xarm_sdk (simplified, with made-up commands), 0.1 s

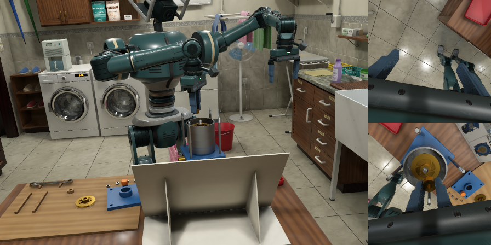R 476 -36 1131, 1 1 -100, 66 -75 0, 21. L 395 406 1168, 0 0 -100, 0 -100 0, 110. Base. Camera 1488 -484 1463, -88 35 -33, 39 92 -6
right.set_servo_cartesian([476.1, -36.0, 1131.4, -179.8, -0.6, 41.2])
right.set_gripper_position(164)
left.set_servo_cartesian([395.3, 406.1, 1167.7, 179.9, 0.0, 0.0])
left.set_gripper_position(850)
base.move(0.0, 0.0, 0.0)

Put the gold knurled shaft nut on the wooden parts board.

right.set_servo_cartesian([461.3, -77.2, 1138.3, -179.7, -0.1, 27.7])
right.set_gripper_position(2)
left.set_servo_cartesian([395.0, 405.5, 1168.2, 179.9, 0.0, 0.0])
base.move(-0.2, -0.2, 0.0)
